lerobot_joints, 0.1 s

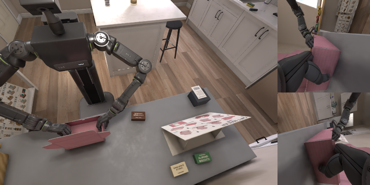R joints 53 60 -86 110 83 -14 -67, 477 -127 853, 58 18 -79, -8 98 16, 10, tips 12 28 103, 17 51 105, 3 50 106, -11 49 102, -24 48 92. L joints 58 54 -92 106 90 -14 -73, 484 95 846, 55 -22 -80, 14 98 -17, 16, tips 13 -25 104, 18 -53 106, 3 -54 105, -11 -54 102, -23 -56 92. Torso joints 742. Base. Camera 787 193 1689, -50 22 -84, 30 95 7
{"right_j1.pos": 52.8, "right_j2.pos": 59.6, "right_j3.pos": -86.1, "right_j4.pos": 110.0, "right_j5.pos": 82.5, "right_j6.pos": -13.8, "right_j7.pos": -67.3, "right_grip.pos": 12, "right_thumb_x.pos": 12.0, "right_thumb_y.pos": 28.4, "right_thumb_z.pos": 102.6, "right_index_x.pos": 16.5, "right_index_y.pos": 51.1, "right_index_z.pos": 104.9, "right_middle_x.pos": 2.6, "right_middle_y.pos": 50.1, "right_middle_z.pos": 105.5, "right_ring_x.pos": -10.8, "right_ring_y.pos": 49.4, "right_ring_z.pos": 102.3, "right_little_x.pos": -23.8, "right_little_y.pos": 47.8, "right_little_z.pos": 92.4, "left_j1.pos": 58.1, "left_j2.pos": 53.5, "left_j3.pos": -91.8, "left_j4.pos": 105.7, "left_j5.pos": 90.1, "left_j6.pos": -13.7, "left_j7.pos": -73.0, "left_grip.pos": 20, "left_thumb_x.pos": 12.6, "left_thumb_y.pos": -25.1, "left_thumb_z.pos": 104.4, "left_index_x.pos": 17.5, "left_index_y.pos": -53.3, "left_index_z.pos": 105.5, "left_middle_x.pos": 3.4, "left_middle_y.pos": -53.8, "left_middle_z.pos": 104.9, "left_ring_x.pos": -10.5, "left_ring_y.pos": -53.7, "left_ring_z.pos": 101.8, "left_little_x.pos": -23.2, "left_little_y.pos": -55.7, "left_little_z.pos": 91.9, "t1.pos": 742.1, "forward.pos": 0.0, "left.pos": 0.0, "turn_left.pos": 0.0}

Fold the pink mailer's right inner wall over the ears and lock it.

{"right_j1.pos": 52.5, "right_j2.pos": 59.1, "right_j3.pos": -86.3, "right_j4.pos": 109.1, "right_j5.pos": 84.0, "right_j6.pos": -13.2, "right_j7.pos": -68.9, "right_grip.pos": 0, "right_thumb_x.pos": 16.9, "right_thumb_y.pos": 53.9, "right_thumb_z.pos": 90.2, "right_index_x.pos": 16.5, "right_index_y.pos": 35.1, "right_index_z.pos": 98.4, "right_middle_x.pos": 3.8, "right_middle_y.pos": 40.3, "right_middle_z.pos": 101.1, "right_ring_x.pos": -10.4, "right_ring_y.pos": 46.0, "right_ring_z.pos": 101.2, "right_little_x.pos": -21.7, "right_little_y.pos": 43.0, "right_little_z.pos": 90.4, "left_j1.pos": 57.0, "left_j2.pos": 53.3, "left_j3.pos": -92.1, "left_j4.pos": 105.1, "left_j5.pos": 89.2, "left_j6.pos": -11.9, "left_j7.pos": -74.6, "left_grip.pos": 20, "left_thumb_x.pos": 12.8, "left_thumb_y.pos": -25.2, "left_thumb_z.pos": 104.4, "left_index_x.pos": 17.5, "left_index_y.pos": -53.5, "left_index_z.pos": 105.6, "left_middle_x.pos": 3.5, "left_middle_y.pos": -54.0, "left_middle_z.pos": 104.9, "left_ring_x.pos": -10.5, "left_ring_y.pos": -53.8, "left_ring_z.pos": 101.7, "left_little_x.pos": -23.2, "left_little_y.pos": -56.0, "left_little_z.pos": 91.9, "t1.pos": 741.2, "forward.pos": -0.1, "left.pos": 0.0, "turn_left.pos": 0.0}
